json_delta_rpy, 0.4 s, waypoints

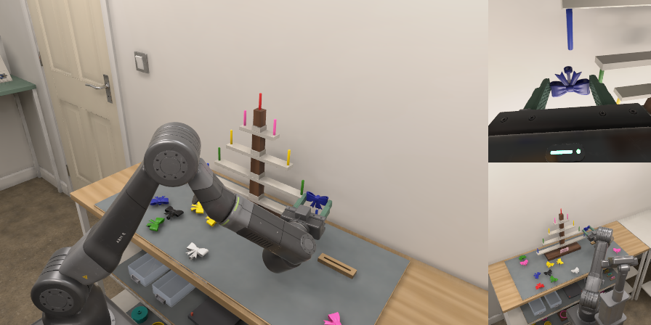R 639 -333 186, 98 14 13, -13 99 -5, 64. Base. Camera -161 -703 773, 69 55 -48, 63 -78 2

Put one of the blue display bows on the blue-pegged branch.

{"arm": {"position": {"x": 14.3, "y": 5.9, "z": -17.3}, "rotation": {"roll": 3.0, "pitch": -1.9, "yaw": -6.4}, "grip": 0.52}, "base": {"forward": 0.0, "left": 0.2, "turn_left": 0.0}}
